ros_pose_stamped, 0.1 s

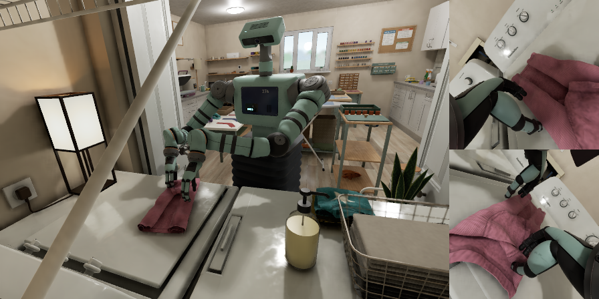R 489 -192 28, 1 1 -100, 88 47 1, 24, tips 13 21 104, 18 59 105, 4 56 105. L 541 -42 54, 2 0 -100, -94 -34 -2, 56, tips 12 -5 105, 18 -73 105, 4 -73 105. Base. Camera 1015 464 470, -76 -55 -35, -57 82 -6
right_pose: {position: {x: 0.4887, y: -0.1917, z: 0.0276}, orientation: {x: 0.513, y: 0.858, z: 0.006, w: 0.002}}
right_gripper: {position: 0.0245}
right_thumb: {thumb_x: 0.0131, thumb_y: 0.0205, thumb_z: 0.1040}
right_index: {index_x: 0.0177, index_y: 0.0587, index_z: 0.1053}
right_middle: {middle_x: 0.0035, middle_y: 0.0564, middle_z: 0.1052}
left_pose: {position: {x: 0.5410, y: -0.0422, z: 0.0539}, orientation: {x: -0.819, y: 0.573, z: -0.008, w: 0.007}}
left_gripper: {position: 0.0558}
left_thumb: {thumb_x: 0.0125, thumb_y: -0.0049, thumb_z: 0.1049}
left_index: {index_x: 0.0176, index_y: -0.0733, index_z: 0.1053}
left_middle: {middle_x: 0.0036, middle_y: -0.0735, middle_z: 0.1051}
base: {forward: 0.0000, left: 0.0000, turn_left: 0.000}

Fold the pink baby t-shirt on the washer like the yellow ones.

right_pose: {position: {x: 0.4880, y: -0.1927, z: 0.0230}, orientation: {x: 0.513, y: 0.858, z: 0.002, w: 0.000}}
right_gripper: {position: 0.0235}
right_thumb: {thumb_x: 0.0132, thumb_y: 0.0209, thumb_z: 0.1040}
right_index: {index_x: 0.0177, index_y: 0.0578, index_z: 0.1054}
right_middle: {middle_x: 0.0035, middle_y: 0.0558, middle_z: 0.1052}
left_pose: {position: {x: 0.5379, y: -0.0450, z: 0.0417}, orientation: {x: -0.817, y: 0.577, z: -0.008, w: 0.007}}
left_thumb: {thumb_x: 0.0125, thumb_y: -0.0048, thumb_z: 0.1049}
left_index: {index_x: 0.0176, index_y: -0.0728, index_z: 0.1053}
left_middle: {middle_x: 0.0036, middle_y: -0.0730, middle_z: 0.1051}
